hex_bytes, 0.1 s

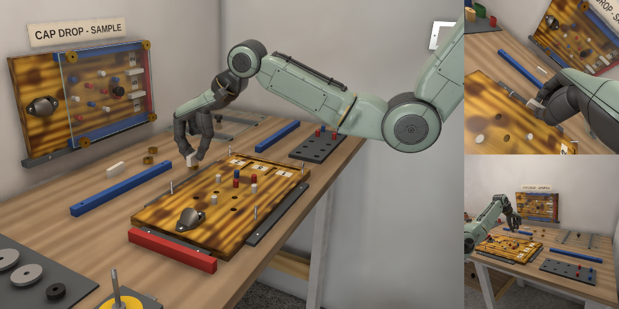R -90 356 862, -2 100 1, -89 -2 45, 7, tips 20 42 148, 31 68 150, 9 68 149, -14 50 71. Base. Camera 455, 0 39 92, 100 0 0

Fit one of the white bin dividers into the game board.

7257247FE8027FB820FFF80080080080080080080080080080080A7EE800800800
